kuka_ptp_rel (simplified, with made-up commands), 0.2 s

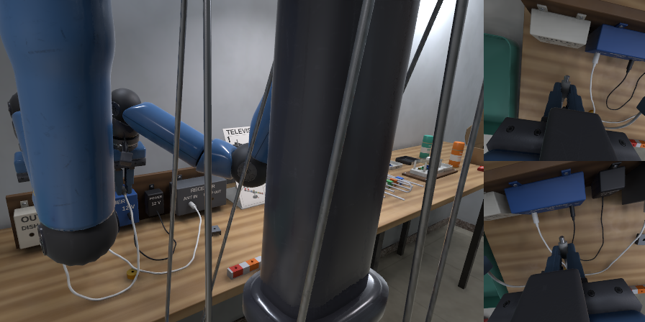R joints -42 16 101 -7 -107 41, 451 79 1024, 21 3 -98, -3 -100 -3, 13. L joints 5 1 121 2 -109 -7, 459 240 1025, 21 -2 -98, -5 -100 1, 13. Torso joints 807. Base. Camera -312 261 1333, 77 -56 -30, -58 -81 4

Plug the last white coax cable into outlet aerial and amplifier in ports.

R: PTP_REL {A1 0.20, A2 2.14, A3 -11.31, A4 1.29, A5 6.22, A6 1.34}
R: GRIP(0.5)
L: PTP_REL {A1 -0.66, A2 1.06, A3 -9.57, A4 -0.83, A5 5.38, A6 0.12}
L: GRIP(0.0)
